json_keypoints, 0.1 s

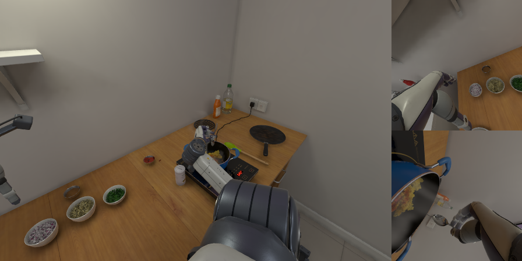R 310 -695 1044, -46 -86 -22, 88 -48 3, 2, tips 15 39 125, 24 55 125, 6 55 125, -11 43 57, -22 41 52. L 619 -83 1167, 0 0 -100, -100 0 0, 96, tips 15 12 123, 21 -106 124, 4 -106 125, -13 -107 122, -28 -104 102. Base. Head -63 33. Camera 91 -79 1498, 38 -75 -55, -89 -46 0
{"right": {"points": [365.4, -592.1, 1070.9, 300.9, -690.3, 1043.9, 320.0, -700.6, 1044.6], "thumb": [14.8, 38.6, 124.7], "index": [23.8, 55.5, 125.3], "middle": [6.1, 55.1, 125.5], "ring": [-10.5, 42.8, 56.9], "little": [-21.9, 41.2, 51.9]}, "left": {"points": [618.9, -83.4, 1286.7, 560.8, -83.5, 1166.8, 676.8, -83.4, 1166.7], "thumb": [15.1, 12.0, 123.1], "index": [21.1, -105.7, 124.2], "middle": [4.0, -106.2, 125.3], "ring": [-12.5, -106.9, 121.6], "little": [-28.1, -104.4, 102.2]}, "base": [0.0, 0.0, 0.000], "head": [-1.098, 0.577]}

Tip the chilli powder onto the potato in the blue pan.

{"right": {"points": [365.4, -592.1, 1071.0, 301.7, -690.6, 1043.9, 319.2, -700.2, 1044.6], "thumb": [14.8, 48.3, 121.6], "index": [23.1, 51.7, 123.7], "middle": [5.5, 49.6, 122.7], "ring": [-10.7, 43.0, 56.8], "little": [-21.4, 40.8, 52.2]}, "base": [0.1, 0.0, 0.000]}
